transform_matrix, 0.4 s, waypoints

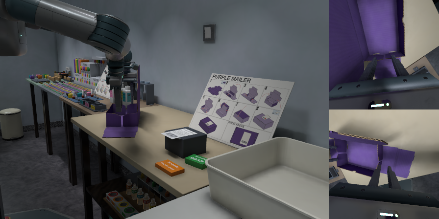R 505 -53 113, 8 27 -96, -26 -92 -28, 24. L 590 222 83, 1 0 -100, -96 27 -1, 55. Base. Camera 312 -1297 386, 31 92 -22, 95 -32 0
right matrix: 0.962 -0.262 0.080 0.505 -0.273 -0.925 0.265 -0.053 0.005 -0.277 -0.961 0.113; gripper: 0.024
left matrix: -0.266 -0.964 0.013 0.590 -0.964 0.266 0.000 0.222 -0.003 -0.013 -1.000 0.083; gripper: 0.055
base: 0.000 0.000 0.000

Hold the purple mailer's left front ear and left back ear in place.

right matrix: 0.962 -0.269 0.035 0.480 -0.271 -0.955 0.121 -0.141 0.001 -0.126 -0.992 0.062
left matrix: -0.270 -0.963 -0.001 0.588 -0.963 0.270 -0.004 0.221 0.004 0.000 -1.000 0.070; gripper: 0.057
